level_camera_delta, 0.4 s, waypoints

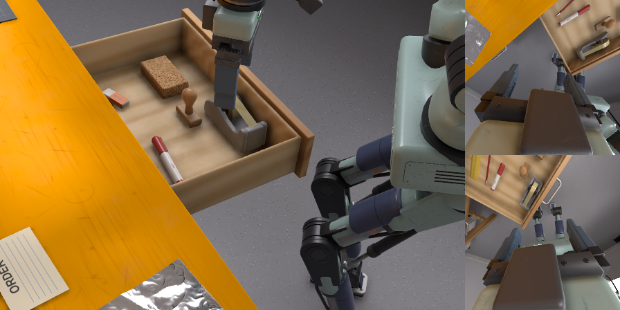R 104 500 1000, 0 100 0, 23 0 97, 94. L 42 530 698, 0 100 0, 23 0 97, 94. Camera 1503, 5 70 71, 100 -8 0

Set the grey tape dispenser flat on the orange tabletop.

R504500513 L500507515500505500440
